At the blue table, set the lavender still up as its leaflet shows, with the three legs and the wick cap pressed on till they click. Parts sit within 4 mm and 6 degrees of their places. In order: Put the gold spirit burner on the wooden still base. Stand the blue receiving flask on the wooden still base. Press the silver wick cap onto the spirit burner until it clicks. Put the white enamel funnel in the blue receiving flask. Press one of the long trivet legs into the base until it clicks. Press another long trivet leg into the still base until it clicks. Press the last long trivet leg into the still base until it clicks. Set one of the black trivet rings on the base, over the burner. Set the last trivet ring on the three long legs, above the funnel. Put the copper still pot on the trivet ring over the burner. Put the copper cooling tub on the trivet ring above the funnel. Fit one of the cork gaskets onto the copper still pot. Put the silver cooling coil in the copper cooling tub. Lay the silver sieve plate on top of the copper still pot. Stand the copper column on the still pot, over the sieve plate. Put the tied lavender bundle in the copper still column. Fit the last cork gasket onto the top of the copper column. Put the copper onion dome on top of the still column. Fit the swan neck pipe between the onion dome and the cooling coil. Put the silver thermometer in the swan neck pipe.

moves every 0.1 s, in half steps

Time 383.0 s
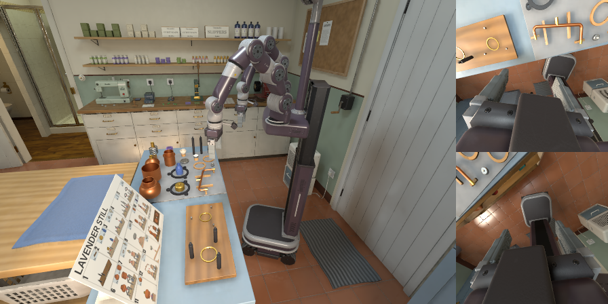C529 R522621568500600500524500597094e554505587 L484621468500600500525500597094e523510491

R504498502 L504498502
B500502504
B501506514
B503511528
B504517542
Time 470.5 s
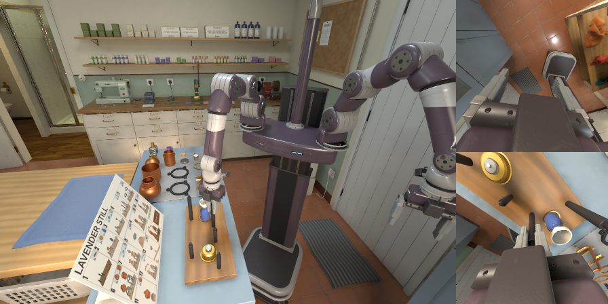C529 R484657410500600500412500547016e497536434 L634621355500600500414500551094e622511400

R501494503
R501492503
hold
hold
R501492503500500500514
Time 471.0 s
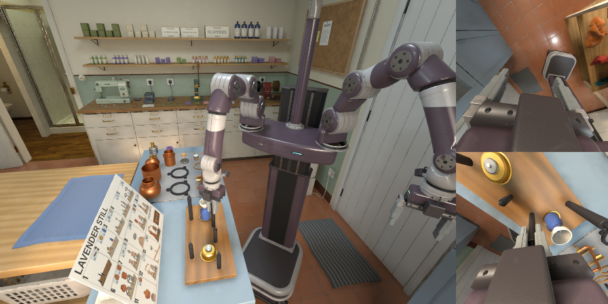C529 R484657410500600500412500547017e497536434 L633620355500600501414500551094e623511400

hold
hold
hold
hold
hold
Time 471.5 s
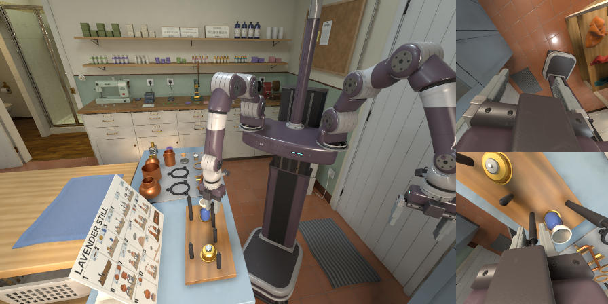C529 R484656410500600500412500547030e497535434 L634620355500600501414500551094e623511400

hold
hold
R499482502
R499462502
R496432505
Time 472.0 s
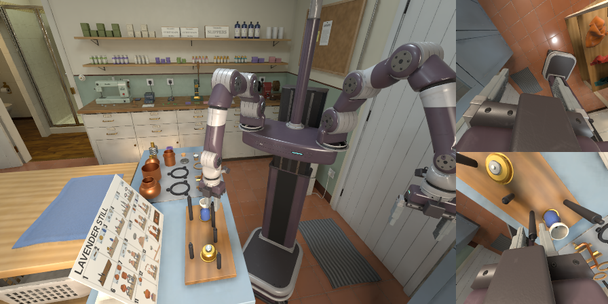C529 R484651410500600500412500547030e498532436 L634620355500600501414500551094e623511400

R490414512
R475422528500502500500
R456448547501506498500
R439474567503508499500
R428490582502508501500
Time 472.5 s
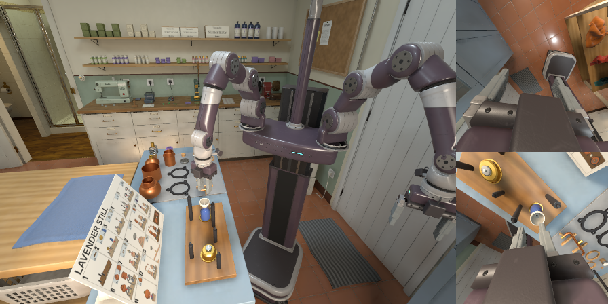C529 R474637421500600500413500550030e495519447 L634620355500600501414500551094e623511400

R429498593502508501500
R432498596500508500503
R436498602500508500500
R440500603502508501500
R445500607502508501500
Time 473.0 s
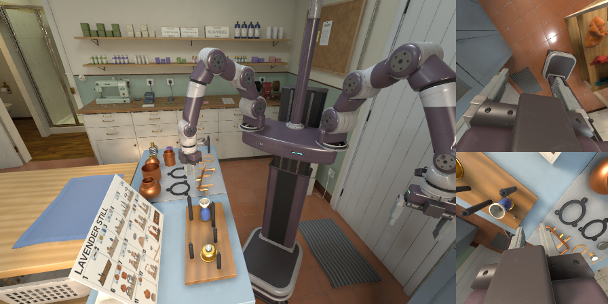C529 R458637445501600499417501556033e483517462 L634620355500600501414500551094e623511400

R451500608502508501500
R457500610502508501500
R461500611504508501503
R464498614503508503500
R470498616501508503500
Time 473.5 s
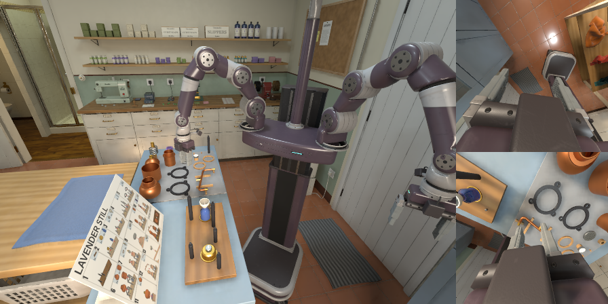C529 R447637473500600499421501562036e476517480 L633620355500600501414500551094e623511400

R476500616502508501500
R480500617502508501500
R484500617502508501500
R490500618502508501503
R496500618502508501500
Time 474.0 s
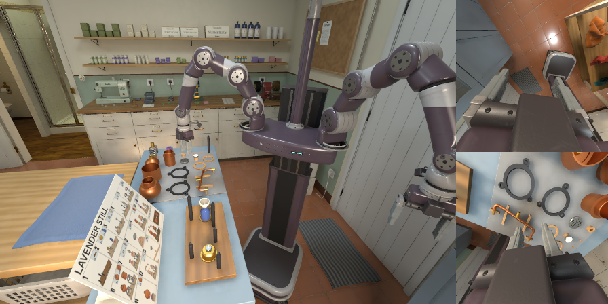C529 R442637503500600499426501567039e473517499 L633620355500600501414500551094e622511400

R500498620502508501500
R506498619504508499500
R511500619504508499500
R516500616502508501500
R520498615502508501500
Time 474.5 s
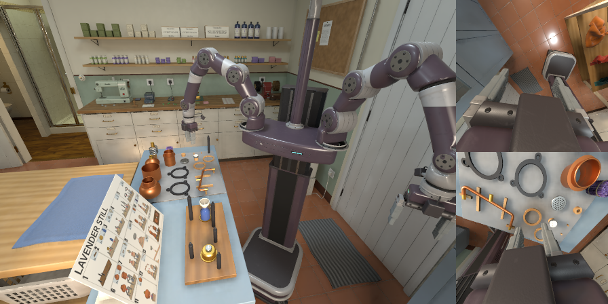C529 R444636533500600499431501572039e476519517 L633620355500600500414500551094e622511400

R527498615503508499500
R531500615503508499500
R538500613502508501500
R541500609502508501500
R545498609503508499500
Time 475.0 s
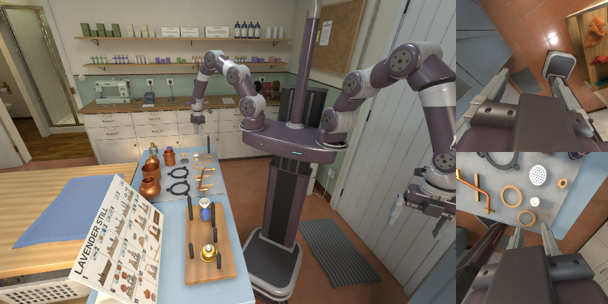C529 R453636561500600499436501577039e482522534 L633620355500600500414500551094e622511400

R551500604503508499500
R550500593503508499500
R546498582502506501500
R536498558502504501500
R524500537503504499500
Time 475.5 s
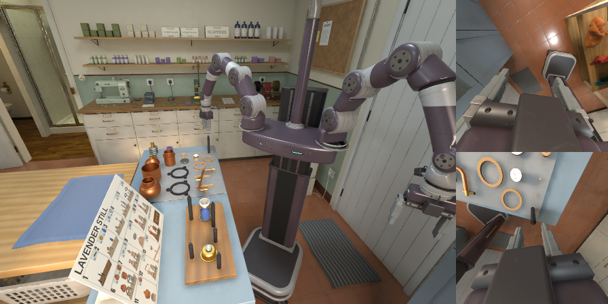C529 R464636582499600499440500580039e490526546 L634620355500600500414500551094e622511400

R512500516
hold
hold
hold
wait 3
R501500496
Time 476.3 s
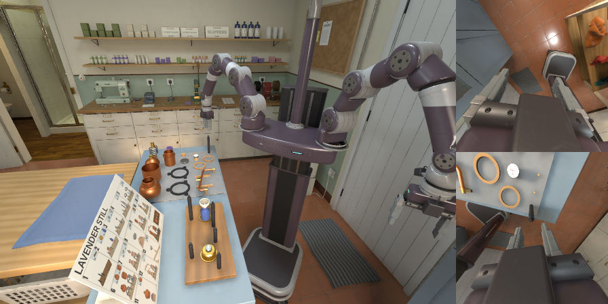C529 R464636583500600500441500581039e491526547 L634620355500600500414500551094e622511400

hold
hold
hold
R501510498
R501524498
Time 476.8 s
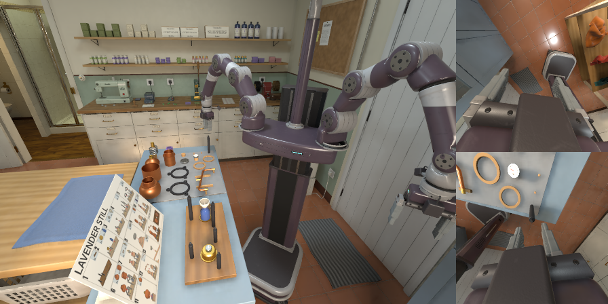C529 R464638582500600500441501581039e490527547 L634620355500600500414500551094e622511400

R501544498
R503560497
R503566497
R501564498
R501558498
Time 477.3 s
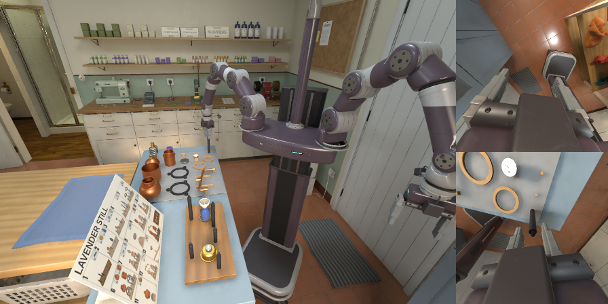C529 R465654582501600499441501581039e487537551 L633620355500600500414500551094e622511400

R501548498
R501534498
R501520498
hold
R503500499
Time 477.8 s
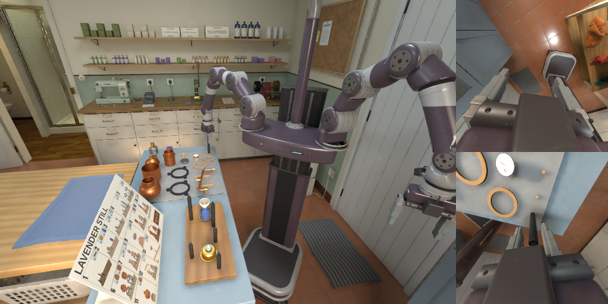C529 R465660582500600500441501581039e486544553 L633620355500600500414500551094e622511400

hold
hold
R500498500500500500461
hold
hold
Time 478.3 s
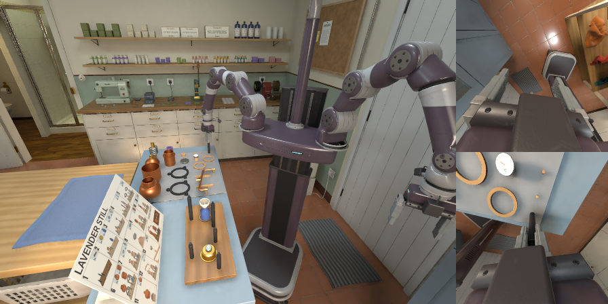C529 R465660582500600500441500581016e486544553 L633620355500600500414500551094e622511400

hold
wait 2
R501482498
R499464496
R494452486
R485450468500498500500
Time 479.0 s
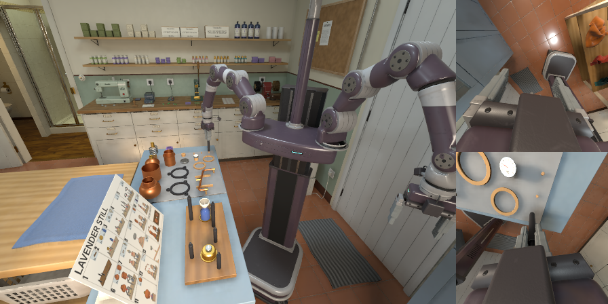C529 R464655581500600500441500580016e486539551 L633620355500600500414500551094e622511400

R471462440
R460480414500496500500
R457494396
R461500391497494501500
R467500387497494501500
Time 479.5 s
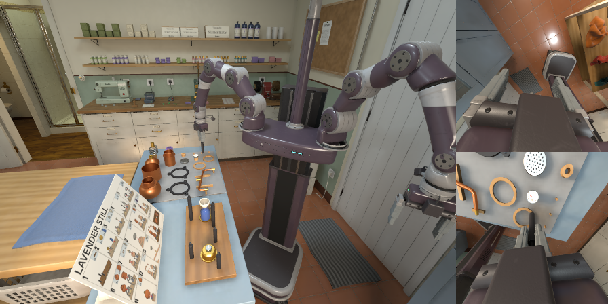C529 R455650560500600501438500579016e479531538 L633620355500600500414500551094e622511400

R471500386497494501500
R478500384
R484500384498496499500
R489500381498494499500e470486430 Le499500502
R494500381
